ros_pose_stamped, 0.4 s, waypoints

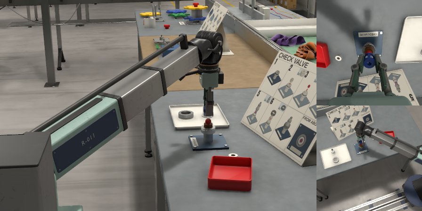R 631 -512 120, 0 0 -100, 100 0 0, 28. Base. Camera -1020 -263 673, 95 -5 -31, -6 -100 -2
pose: {position: {x: 0.6312, y: -0.5120, z: 0.1201}, orientation: {x: 0.706, y: 0.709, z: 0.002, w: 0.001}}
gripper: {position: 0.0277}
base: {forward: 0.0000, left: 0.0000, turn_left: 0.000}

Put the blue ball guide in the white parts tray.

pose: {position: {x: 0.7017, y: -0.5269, z: 0.1193}, orientation: {x: 0.706, y: 0.709, z: 0.001, w: 0.000}}
gripper: {position: 0.0003}
